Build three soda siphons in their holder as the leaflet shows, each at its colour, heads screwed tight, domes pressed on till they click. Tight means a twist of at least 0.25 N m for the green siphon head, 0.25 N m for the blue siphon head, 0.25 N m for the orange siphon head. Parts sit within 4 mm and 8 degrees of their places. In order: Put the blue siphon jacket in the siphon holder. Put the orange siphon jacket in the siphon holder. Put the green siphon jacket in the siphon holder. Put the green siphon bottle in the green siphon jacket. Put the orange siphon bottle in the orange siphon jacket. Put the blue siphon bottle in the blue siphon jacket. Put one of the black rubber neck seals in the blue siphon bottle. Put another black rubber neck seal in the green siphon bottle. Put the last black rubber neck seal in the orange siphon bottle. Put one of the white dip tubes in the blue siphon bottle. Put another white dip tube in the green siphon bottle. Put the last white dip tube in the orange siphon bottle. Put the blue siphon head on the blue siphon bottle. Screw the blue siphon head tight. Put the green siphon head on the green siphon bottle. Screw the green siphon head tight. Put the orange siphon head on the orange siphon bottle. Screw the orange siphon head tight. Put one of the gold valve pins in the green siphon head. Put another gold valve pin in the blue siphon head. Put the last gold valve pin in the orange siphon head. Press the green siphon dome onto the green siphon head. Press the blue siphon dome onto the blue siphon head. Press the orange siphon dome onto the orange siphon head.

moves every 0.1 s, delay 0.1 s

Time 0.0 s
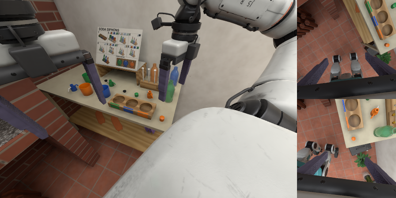C541 R523558328500600500568500574128e596510323 L454550291500600500567500574128e414499230 E452542

hold
B501500497
B503500488
B506500475
B509500462
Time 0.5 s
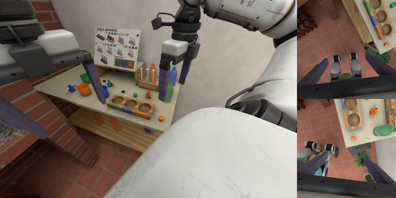C541 R523558328500600500568500574128e595510323 L454550292500600500567500574128e414499229 E452542

R501500500 L501500501 B512499452
R501500500 B514499443
B516499436
B517499430
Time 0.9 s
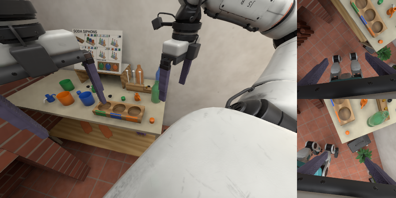C541 R524558328500600500568500574128e596510323 L455550292500600500567500574128e414499230 E452542

B518499427
R501500500 B518499425
B518499426
B518499428
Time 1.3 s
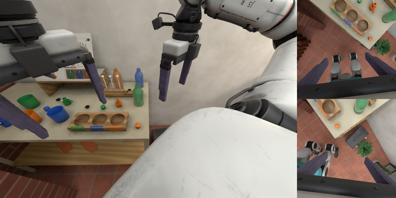C541 R524558328500600500568500574128e596511323 L455550292500600500567500574128e414498230 E452542

B517499433
B515499440
R500500500 B512499448
B510499458
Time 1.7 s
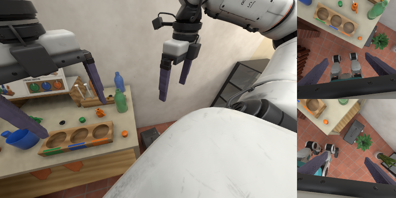C541 R524558328500600500568500574128e595511324 L455550292500600500567500574128e415498228 E452542

B508500470
R499500500 B505500482
L499500499 B501500492
B500500496
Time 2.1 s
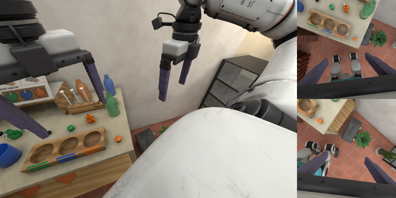C541 R524558328500600500568500574128e596510323 L455550291500600500567500574128e414498230 E452542

R500500500 B500500492
B500500486
B500500479
B500500474
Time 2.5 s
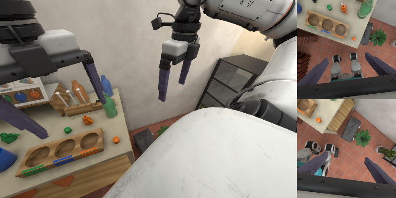C541 R523558328500600500568500574128e595510323 L455550291500600500567500574128e414498229 E452542

B500500468
R501500500 B500500463
B500500458
B500500453
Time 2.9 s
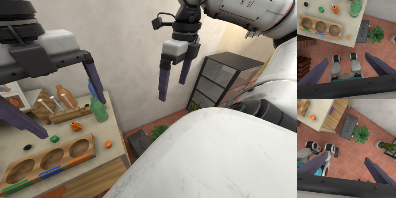C541 R524558328500600500568500574128e596510323 L455550291500600500567500574128e414499230 E452542

B500500448
L501500501 B500500444
B500500440
B500500435
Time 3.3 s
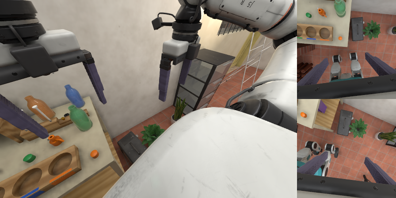C541 R524558328500600500568500574128e594510325 L455550292500600500567500574128e414499228 E452542

B500500432
B500500429
B500500426
R501500500 B500500423
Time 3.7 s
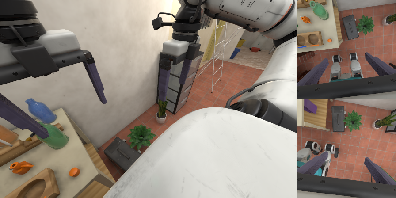C541 R524558328500600500568500574128e596510323 L455550292500600500567500574128e415499230 E452542

B500500421
B500500419
B500500418
B500500417
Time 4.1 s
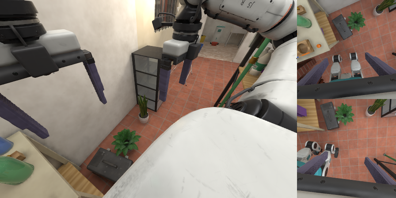C541 R524558328500600500568500574128e596511323 L455550292500600500567500574128e415499230 E452542

B500500417
B500500417
B500500417
B500500417
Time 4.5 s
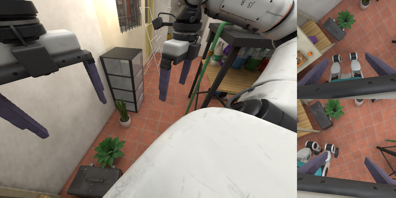C541 R524558328500600500568500574128e596511323 L455550292500600500567500574128e415499230 E452542

B500500418
B500500419
B500500421
B500500424
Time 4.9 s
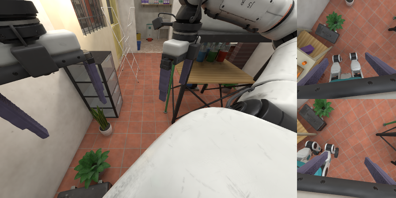C541 R524558328500600500568500574128e596511323 L455550292500600500567500574128e414499230 E452542

B500500427
B500500429
B500500432
B500500436
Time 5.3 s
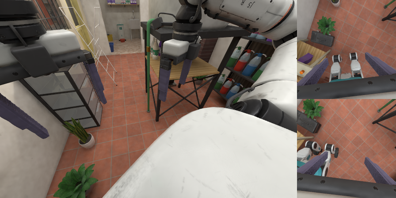C541 R524558328500600500568500574128e593511325 L455550292500600500567500574128e414499228 E452542

B500500441
B500500445
B500500449
B500500453
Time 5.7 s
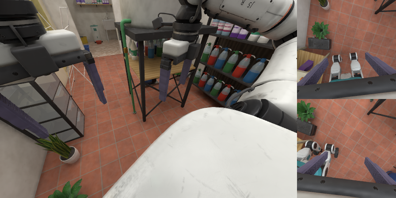C541 R524558328500600500568500574128e596511323 L455550292500600500567500574128e414498230 E452542

R499500500 B500500459
B500500464
L499500499 B500500469
B500500475
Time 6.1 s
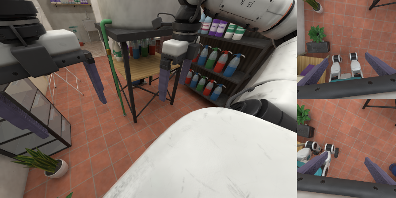C541 R524558328500600500568500574128e596510323 L455550292500600500567500574128e414498230 E452542

B500500481
B500500486
R499500500 B500500491
B498500498
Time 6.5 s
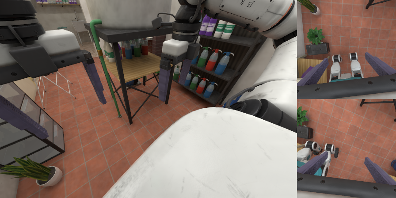C541 R523558328500600500568500574128e596510323 L455550291500600500567500574128e414499230 E452542

B490500508
B477500520
B464499531
R501499498 L501499497 B453498540
